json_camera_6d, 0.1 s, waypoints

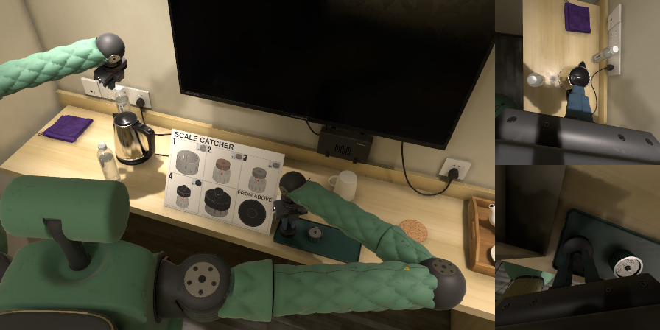R 145 211 1435, 0 71 70, 97 -16 16, 18. L -477 -278 1423, -28 38 88, 51 -72 47, 0. Base. Camera 1205, 0 -71 -70
{"right": {"position": [0.145, 0.211, 1.435], "rotation": [-0.223, -0.686, 0.693, 0.975, -0.158, 0.157], "gripper": 0.018}, "left": {"position": [-0.477, -0.278, 1.423], "rotation": [-0.811, -0.584, -0.008, 0.514, -0.720, 0.467], "gripper": 0.000}, "base": [0.000, 0.000, 0.000]}

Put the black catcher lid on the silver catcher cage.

{"right": {"position": [0.146, 0.198, 1.423], "rotation": [-0.215, -0.684, 0.697, 0.977, -0.153, 0.151], "gripper": 0.000}, "left": {"position": [-0.477, -0.279, 1.424], "rotation": [-0.811, -0.584, -0.007, 0.514, -0.719, 0.467], "gripper": 0.000}, "base": [0.000, 0.000, -0.001]}
